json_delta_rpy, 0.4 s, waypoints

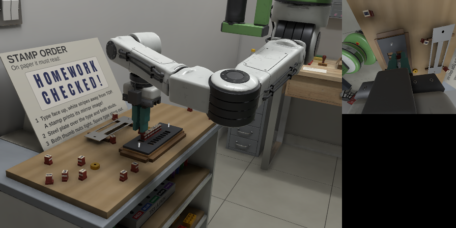R 670 218 92, 0 0 -100, 100 -1 0, 13. Base. Camera 184 1010 487, 42 -84 -35, -88 -47 7

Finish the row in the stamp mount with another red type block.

{"arm": {"position": {"x": 0.3, "y": 0.3, "z": -2.7}, "rotation": {"roll": 0.3, "pitch": 0.1, "yaw": 0.7}, "grip": 0.00}, "base": {"forward": 0.2, "left": 0.1, "turn_left": 0.0}}
